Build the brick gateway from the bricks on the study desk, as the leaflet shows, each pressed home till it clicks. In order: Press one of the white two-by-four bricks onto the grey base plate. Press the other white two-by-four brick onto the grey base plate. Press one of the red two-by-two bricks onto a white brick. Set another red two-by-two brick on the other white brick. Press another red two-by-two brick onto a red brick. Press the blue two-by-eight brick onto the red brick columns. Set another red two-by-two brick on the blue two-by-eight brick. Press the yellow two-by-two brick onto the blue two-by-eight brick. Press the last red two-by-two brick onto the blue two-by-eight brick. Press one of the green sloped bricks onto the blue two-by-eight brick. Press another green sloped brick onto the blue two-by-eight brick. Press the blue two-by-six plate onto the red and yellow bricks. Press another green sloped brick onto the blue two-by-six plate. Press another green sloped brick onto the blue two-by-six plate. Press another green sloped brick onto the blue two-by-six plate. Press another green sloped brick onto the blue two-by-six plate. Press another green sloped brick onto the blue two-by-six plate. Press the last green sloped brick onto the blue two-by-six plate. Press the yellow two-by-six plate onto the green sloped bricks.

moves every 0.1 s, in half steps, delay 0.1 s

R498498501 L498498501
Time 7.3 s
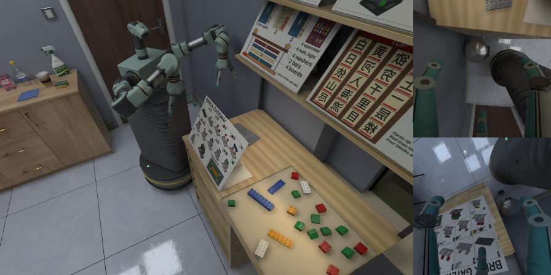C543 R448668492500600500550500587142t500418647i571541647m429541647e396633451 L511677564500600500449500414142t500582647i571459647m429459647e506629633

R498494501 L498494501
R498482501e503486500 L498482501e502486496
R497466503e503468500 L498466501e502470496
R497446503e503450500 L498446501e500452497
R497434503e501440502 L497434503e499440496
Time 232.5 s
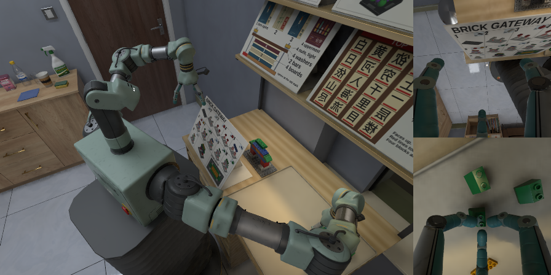C543 R597727343500600500453500412020t500482632i515509632m484509632e551641296 L466649481500600500575500434142t500582647i571459647m429459647e397601490

hold
hold
hold
R495496502
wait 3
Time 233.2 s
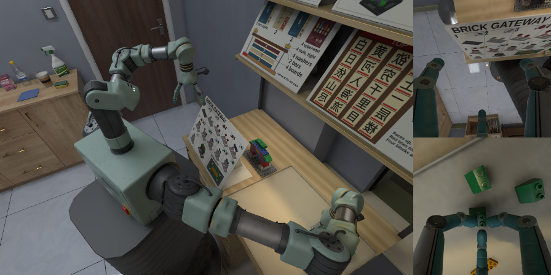C543 R597727343500600500453500412020t500482632i515509632m484509632e551641296 L466649481500600500575500434142t500582647i571459647m429459647e397601490

hold
Rt500505500i496497500m504498500
hold
Rt500505500i496497500m504498500
Rt500504500i496498500m504498500
Rt500504500i496498500m504498500
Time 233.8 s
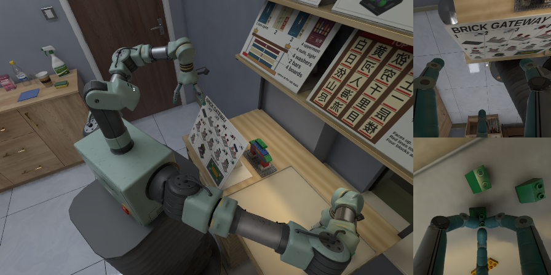C543 R597727343500600500453500412011t500487632i512506633m488507632e551641296 L466649481500600500575500434142t500582647i571459647m429459647e397601490

Rt500504500i496498500m504498500
Rt500502500i498499500m504497500
Rt500499500i500500499m504497500
Rt500502499i497498498m502499498
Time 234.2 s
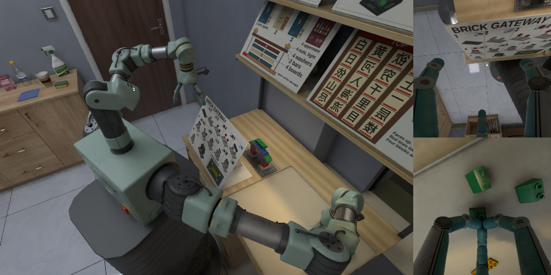C543 R597727343500600500453500412004t500490633i509505633m491505633e551641296 L466649481500600500575500434142t500582647i571459647m429459647e397601490

R498498499t500504497i494497496m504498496
R498488499t500505497i494496496
R498470499i495497497
R493448508500502500500
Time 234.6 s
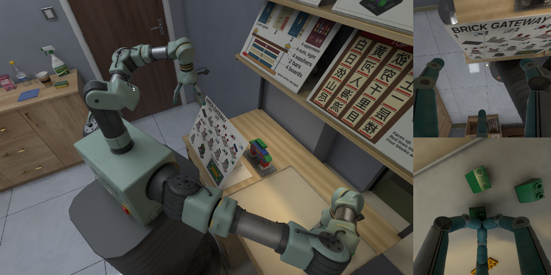C543 R597727343500600500453500412004t500490633i509506633m492505633e551641296 L466650481500600500575500434142t500582647i571459647m429459647e397601490

R485430527500504500500t500504497i495496496
R471428558500512500500
R454438596498524499500
R439450624498538499500
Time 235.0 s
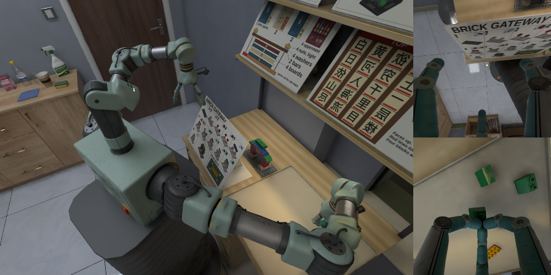C543 R594717348500600501450500413004t500490633i509506633m492505633e551638295 L466649480500600500575500434142t500582647i571459647m429459647e397601490

R432456641500550500500
R430456647500558500500
R428456646500564500500i494495495m504497496
R428456646500568500500t500505497m505496496
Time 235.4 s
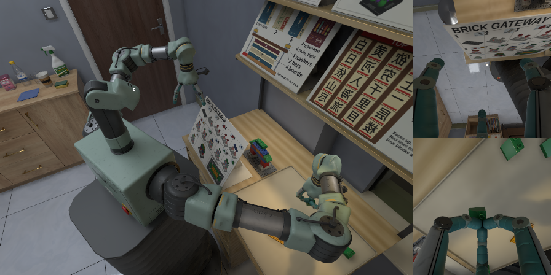C543 R584710371500600500428500430004t500490633i509506633m492505632e555638305 L466650481500600500575500434142t500582647i571459647m429459647e397601490

R428456646500570500500
R428458648500572500500t500505496e516500626
R428458648500572500500
R428458648500570500500i494494495
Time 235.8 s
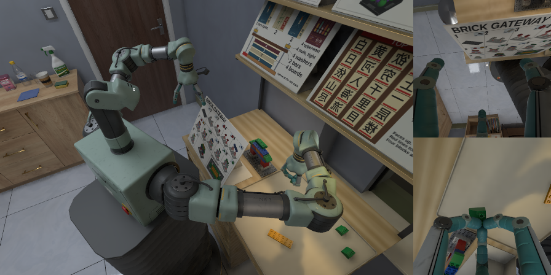C543 R573704394500600500407500463004t500490633i509506633m492505632e558639323 L466649481500600500575500434142t500582647i571459647m429459647e397601490

R428456648502566501500
R429458644502560501500
R431458640502554501500
R436466625500542500500
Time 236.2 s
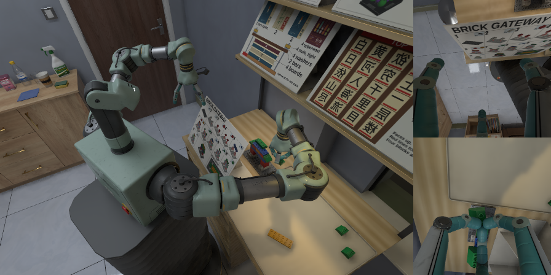C543 R562697418500600500400500498004t500490633i509505633m492505632e558639345 L466650481500600500575500434142t500582647i571459647m429459647e397601489

R446480606501530498500
R460500577501520498500
R476520544
R488528519
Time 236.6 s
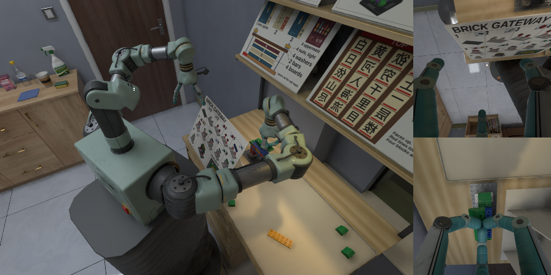C543 R554695435500600500401500516004t500490633i509505633m492505632e554638363 L466650481500600500575500434142t500582647i571459647m429459647e397601489

R496522505
hold
hold
hold
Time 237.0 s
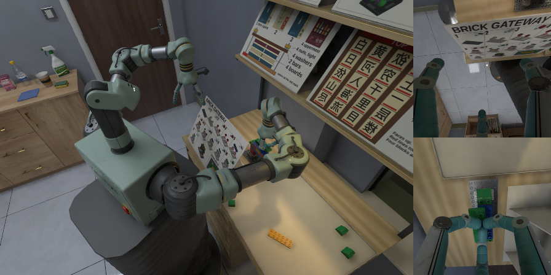C543 R553699437500600500401500517004t500490633i509505633m492505632e552641366 L466649481500600500575500434142t500582647i571459647m429459647e397601489

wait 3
R500498496
hold
R500498496
hold
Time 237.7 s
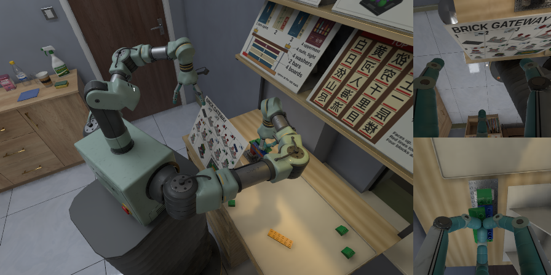C543 R553699437500600501401500517004t500490633i509505633m492505632e552641365 L466650481500600500575500434142t500582647i571459647m429459647e397601489

hold
Rt500506496m504497497
hold
R497498501496502500500
R495500507489506500500
R495500509487508499500
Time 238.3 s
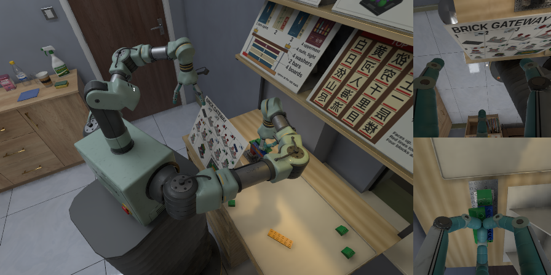C543 R553699437500600499401500517004t500490633i509505633m492505632e552641366 L466649481500600500575500434142t500582647i571459647m429459647e397601489

R496502505490506498500
R497502501
R499502497
R499502497
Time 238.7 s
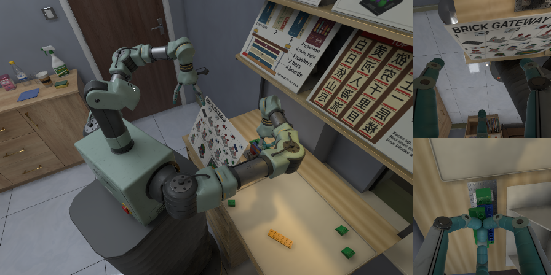C543 R553699438501600494402502520004t500490633i509505633m492505632e551640370 L466650481500600500575500434142t500582647i571459647m429459647e397601489

R499504497
R497504497
hold
hold
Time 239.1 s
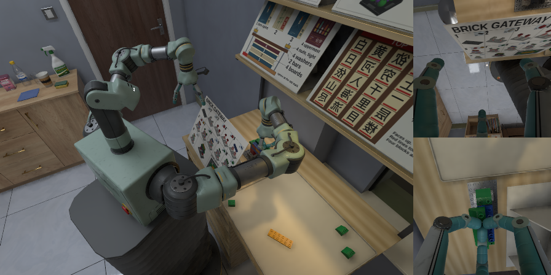C543 R553700438501600494402502520004t500490633i509505633m492505632e550640370 L466649481500600500575500434142t500582647i571459647m429459647e397601489

R499500497m503497498
hold
hold
R499498497t500503498i497497498m502498499
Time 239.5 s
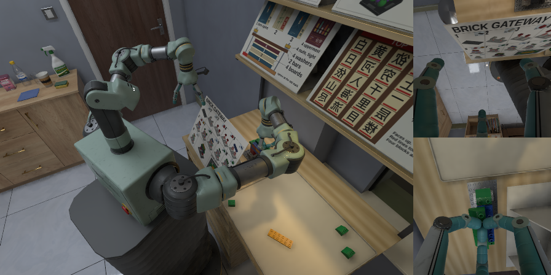C543 R553700438501600494402502520004t500490633i509505633m492505633e550640370 L466650481500600500575500434142t500582647i571459647m429459647e397601489

Rt500500499i499500500m501500500
Rt500498500i501501500m499501500
R499496497t500497500i503502500m497502500
R499490497t500495500i504502500m496502500
R499482497i504502500m496502500
Rt500498500
hold
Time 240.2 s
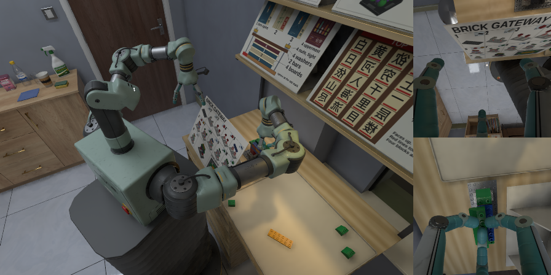C543 R553699438501600494402502520013t500485632i513507633m488507632e551639370 L466650481500600500575500434142t500582647i571459647m429459647e397601489

hold
hold
R502498490506500500500t500505500i496498500m503498500
R505498482513500501500i495497500m504498500
R505498482t500505500m504498500
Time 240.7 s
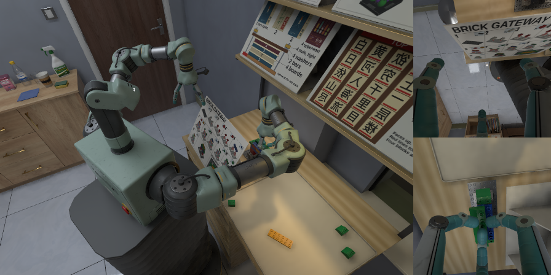C543 R553698437501600495402502520013t500486633i513507633m488507632e551639370 L466650481500600500575500434142t500582647i571459647m429459647e397601489

R502498488508500501500t500505500i495497499m504497500
R500502494t500505500i495497499m504497500
R499506497t500505500i495497500m504497500
R498512499t500503498i496498497m503498497
